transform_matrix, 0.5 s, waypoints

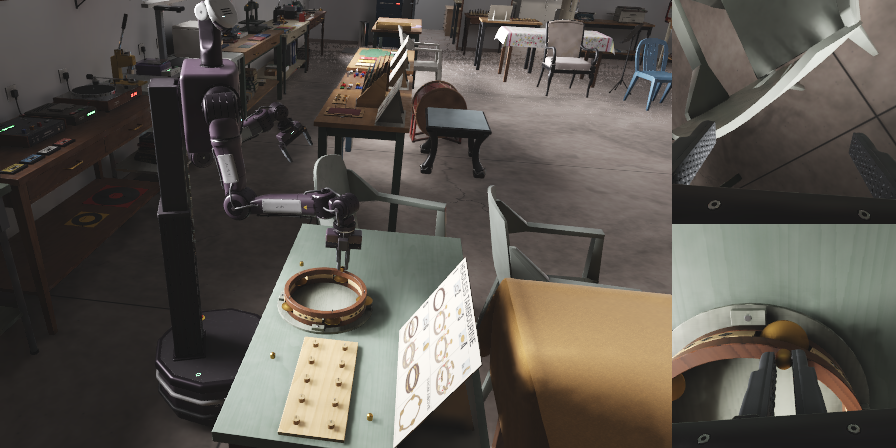R 420 -454 79, 0 0 -100, 96 -26 0, 13. L 400 319 194, 46 13 -88, -78 -41 -47, 110. Base. Camera 62 -1893 973, 20 87 -45, 98 -21 3
right matrix: 0.265 0.964 -0.001 0.420 0.964 -0.265 -0.002 -0.454 -0.002 0.000 -1.000 0.079; gripper: 0.013
left matrix: 0.420 -0.784 0.457 0.400 -0.904 -0.406 0.134 0.319 0.081 -0.469 -0.879 0.194; gripper: 0.110
base: 0.000 0.000 0.000

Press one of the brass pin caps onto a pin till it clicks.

right matrix: 0.265 0.964 0.001 0.420 0.964 -0.265 -0.004 -0.455 -0.004 0.002 -1.000 0.085; gripper: 0.000
left matrix: 0.421 -0.784 0.457 0.399 -0.904 -0.407 0.134 0.319 0.081 -0.470 -0.879 0.195
